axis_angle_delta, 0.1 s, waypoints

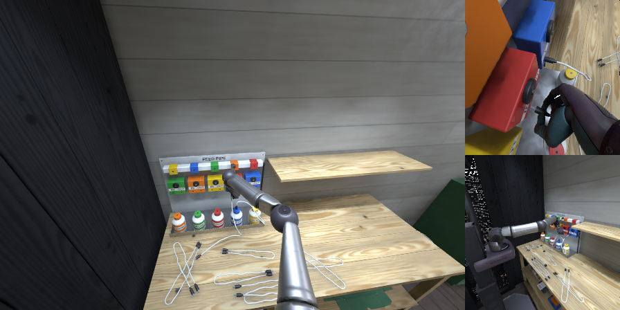R 812 56 227, 48 42 -77, -5 -87 -50, 2, tips 19 34 106, 18 57 108, 6 45 62, -10 44 55, -22 42 51. Base. Camera 35 142 929, 87 -11 -47, -13 -99 0

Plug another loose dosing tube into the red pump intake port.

position: 0.7 0.0 0.1; rotation: -0.19 0.83 -0.52 0.1; gripper: 0.0; thumb: 0.1 1.0 -0.5; index: 0.3 -1.2 -0.7; middle: 0.0 0.0 0.0; ring: 0.0 0.0 0.0; little: 0.0 0.0 -0.1
base: 0.0 0.0 0.0
